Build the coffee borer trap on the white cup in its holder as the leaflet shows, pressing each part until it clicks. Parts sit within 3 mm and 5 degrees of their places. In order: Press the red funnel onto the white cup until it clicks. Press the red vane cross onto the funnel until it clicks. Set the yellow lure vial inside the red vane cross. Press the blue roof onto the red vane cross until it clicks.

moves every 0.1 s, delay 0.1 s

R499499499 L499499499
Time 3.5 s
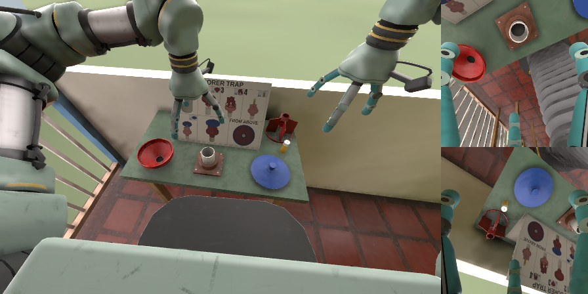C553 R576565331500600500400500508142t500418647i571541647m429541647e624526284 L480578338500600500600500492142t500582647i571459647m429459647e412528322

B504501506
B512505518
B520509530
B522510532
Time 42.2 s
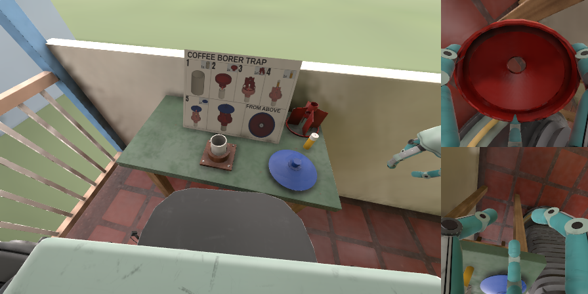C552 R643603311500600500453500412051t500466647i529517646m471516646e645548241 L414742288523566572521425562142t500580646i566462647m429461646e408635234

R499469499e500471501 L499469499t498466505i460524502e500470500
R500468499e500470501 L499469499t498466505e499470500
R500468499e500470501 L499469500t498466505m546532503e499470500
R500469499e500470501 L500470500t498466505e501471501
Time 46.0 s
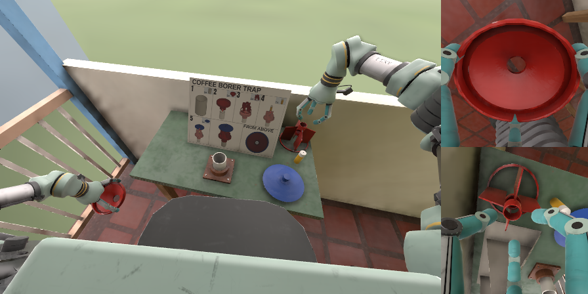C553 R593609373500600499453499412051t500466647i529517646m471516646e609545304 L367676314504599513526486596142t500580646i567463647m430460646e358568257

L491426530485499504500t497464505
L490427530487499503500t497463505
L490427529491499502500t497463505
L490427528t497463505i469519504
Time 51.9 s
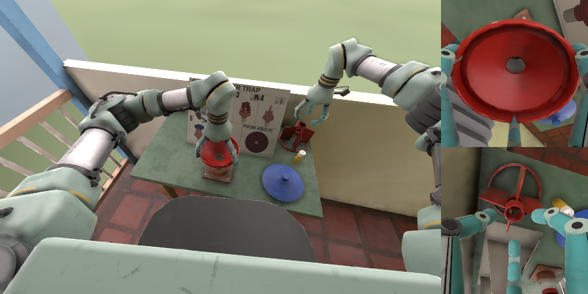C552 R593610374500600500453500412051t500466647i529517646m471516646e608546306 L498615335500600496525503597142t500580646i567462646m430459645e430569330

L498508498
L498503498
L498499498
L498496498
L499495498
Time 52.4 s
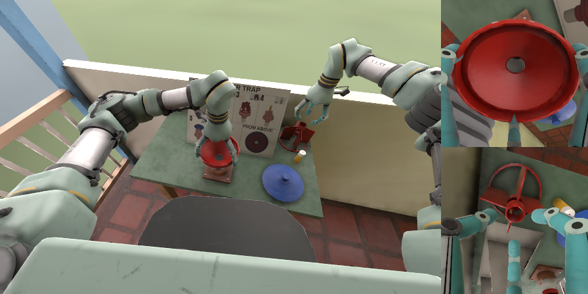C553 R593610374500600500453500412051t500466647i529517646m471516646e607546305 L498614334500600496525504597142t500580646i567463647m430459646e430568329

hold
L499496498
hold
hold
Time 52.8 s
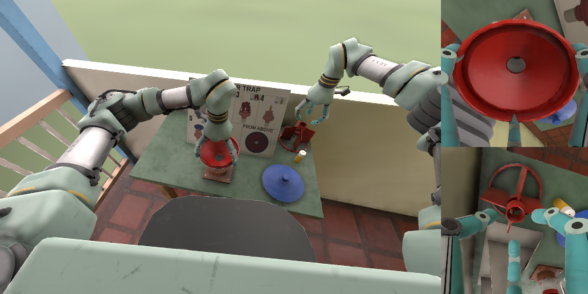C553 R593610374500600500453500412051t500466647i529517646m471516646e608546304 L498614334499600496525504597142t500580646i566463647m430460646e430568329

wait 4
L498498498
hold
hold
hold
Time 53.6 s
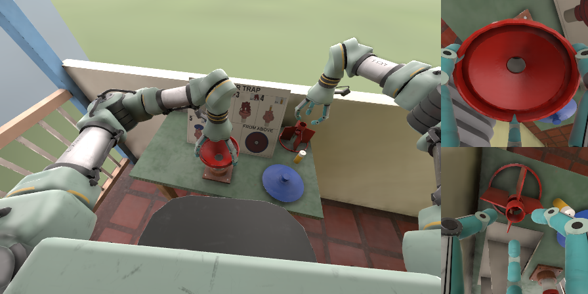C553 R593610374500600500453500412051t500466647i529517646m471516646e608546304 L498613334499600496525504597142t500580646i566463647m430460646e429567329

L499501499t500484504i475514504m524513506
L499503499t500499500i500500501m500500501
L499502499t500501500i501499500m499499500
L499500499t500502500i502499500m499499500
L499498499t500503500i502499500m499499500
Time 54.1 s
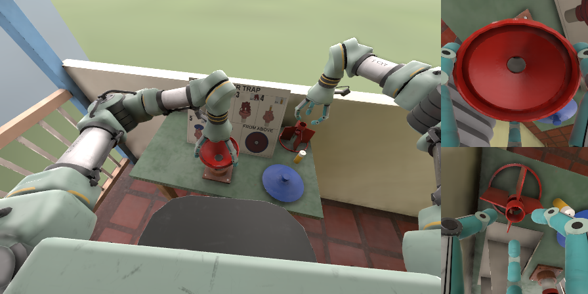C553 R593610374500600500453500412051t500466647i529517646m471516646e608546304 L498614334499600496525504597142t500584645i569461647m427458645e429568329

L499497499t500506497i506496497m495497497
Lt500508496i509493495m493496496
L499496499t500505497i507495496m496497497
L499493499m499499499
L499488499t500499500i501499499
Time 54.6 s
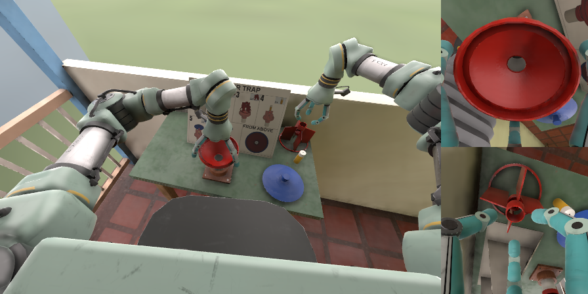C553 R593610374500600500453500412051t500466647i529517646m471516646e608546304 L498614334499600495525505597142t500591641i577456643m421455642e430568329

L499480499t500499501
L499473498t500499501
L499472498
L499474498
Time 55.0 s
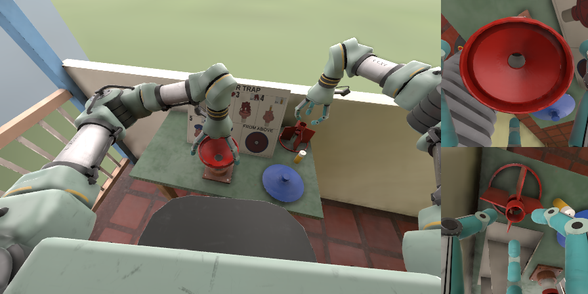C553 R593610374500600500453500412051t500466647i529517646m471516646e608546304 L498609334499600496525505597142t500590642i578455642m422455642e430564329

L499483499
hold
hold
hold
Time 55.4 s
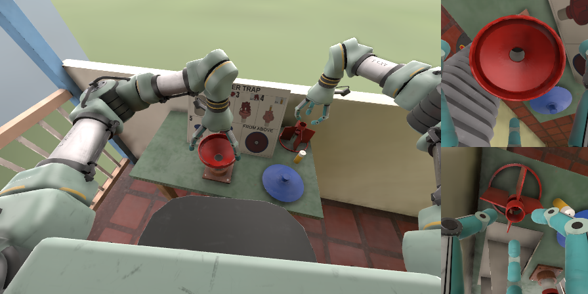C553 R593610374500600500453500412051t500466647i529517646m471516646e608546304 L498603334499600496525505597142t500590642i578455642m422455642e430560330

L499498499
hold
R498499498 L499497499
R499505498 L498490499e499499500
R499512498 L494482500
R499521498 L482476500
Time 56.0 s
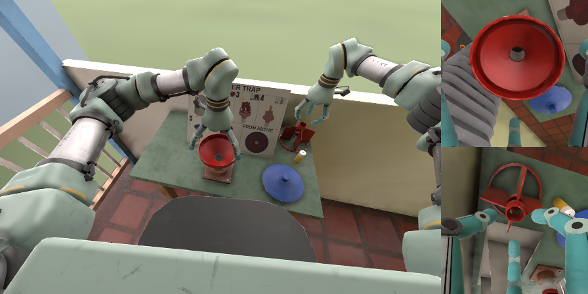C553 R593610374500600500453500412051t500466647i529517646m471516646e608546304 L498602334499600495525505597142t500590642i578455642m422455642e430559330

R499525499 L467473501
R499525498 L451475501
R498521499 L439477501
R498513498 L432481501
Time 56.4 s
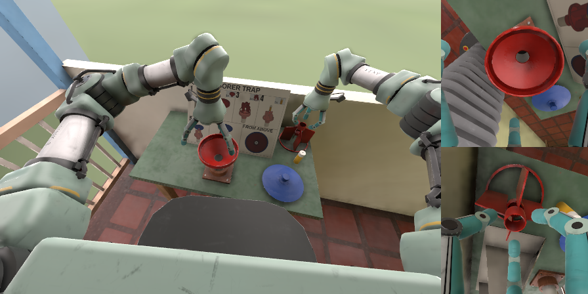C553 R593618374500600500453500412051t500466647i529517646m471516646e607550305 L490595334499600496525504597142t500590642i578455642m422455642e423555329

L429484500
L428486500
L428488500e441491467
L431489500
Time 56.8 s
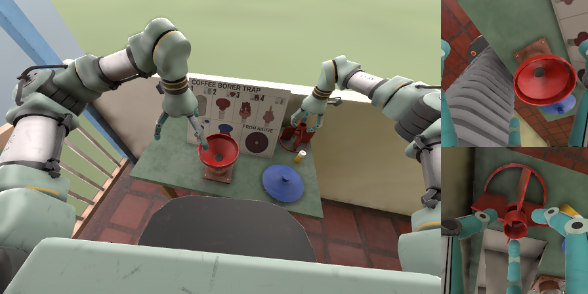C553 R593621374500600500453500412051t500466647i529517646m471516646e608552305 L467590335499600496525504597142t500590642i578455642m422455642e400549319

L435490500
L443491500
L451491500
L461493500
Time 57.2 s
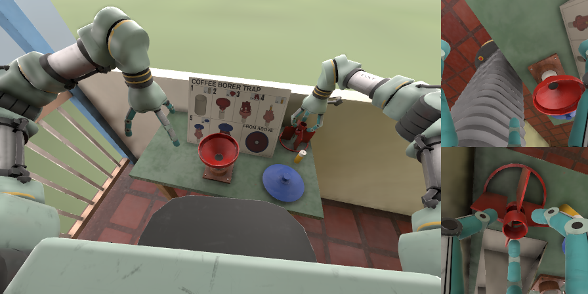C553 R593620374500600500453500412051t500466647i529517646m471516646e608552305 L450587336500600496525504597142t500590642i578455642m422455642e388547311

L470495500
L481496499
hold
hold
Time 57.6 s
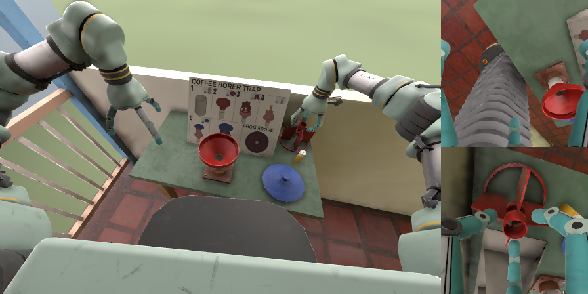C553 R593620374500600500453500412051t500466647i529517646m471516646e608552305 L439585336499600496525504597142t500590642i578455642m422455642e381545304

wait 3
L500499499
L501499499
R501499498
hold
L501499499
hold
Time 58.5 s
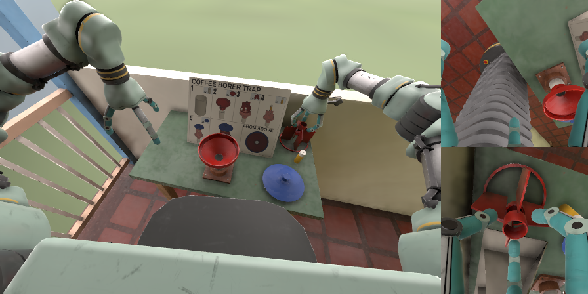C553 R593621374500600500453500412051t500466647i529517646m471516646e608552305 L438585336499600495525505597142t500590642i578455642m422455642e381545304

hold
Rt500509500i494496500m507496500
Rt500512500i490494500m510495500
Rt500512500i490494500m510495500
Rt500505500i490494500m509495500
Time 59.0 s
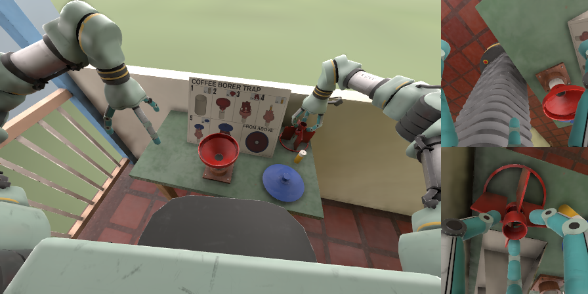C553 R593621374500600500453500412035t500476647i523513646m478513646e608552305 L438585336499600495525505597142t500590642i578455642m422455642e381545304

Rt500505500i496498500m504498500
Rt500509496i491495495m509494495
Rt500524487i472484481m528484481
Rt500536475i459476463m541477463
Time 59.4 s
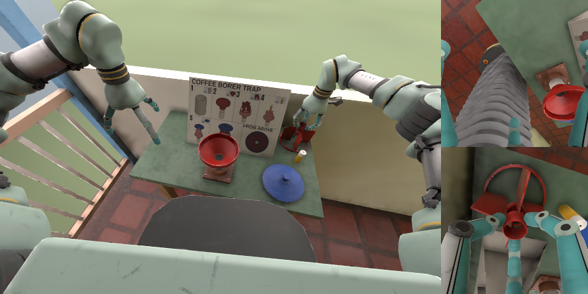C553 R593621374500600500453500412027t500480646i519511646m481511646e608552305 L438585336499600495525505597142t500590642i578455642m422455642e381545304

Rt500537472i457475458m543475458
Rt500536474
hold
hold
